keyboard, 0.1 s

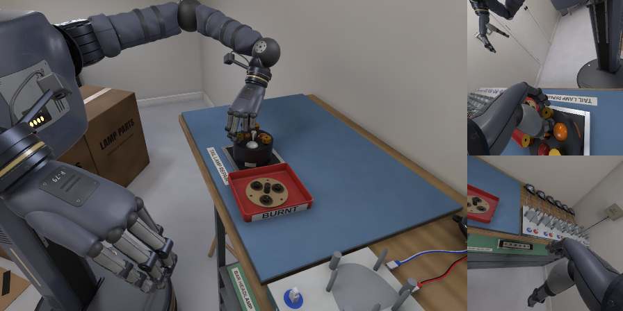R -133 289 195, 0 100 0, 98 0 -18, 96, tips 15 -12 123, 21 106 124, 4 106 125, -13 107 122, -28 104 102. L 19 392 633, 0 100 0, 51 0 86, 27, tips 15 -26 124, 24 -67 125, 7 -68 125, -10 -41 65, -22 -39 59. Base. Camera 497, 1 59 81, 100 -1 0

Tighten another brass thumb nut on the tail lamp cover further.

L> x1
